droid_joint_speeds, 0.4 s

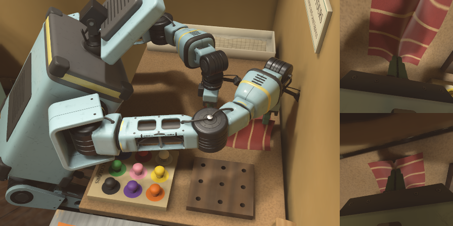R joints 129 24 -84 57 90 -98 60, 674 -212 859, 0 1 -100, -44 -90 -1, 2. L joints 133 -8 -88 70 96 -93 51, 505 -119 858, 1 -1 -100, -45 -89 0, 2. Torso joints 266. Base. Camera 113 -1002 1730, 20 71 -67, 96 -27 -1

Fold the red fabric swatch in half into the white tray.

[0.15, -0.01, 0.07, 0.01, 0.04, -0.18, 0.03, 0.95, 0.19, -0.01, 0.09, -0.04, 0.18, -0.12, 0.00, 0.95, -0.002, 0.000, 0.000, 0.000]
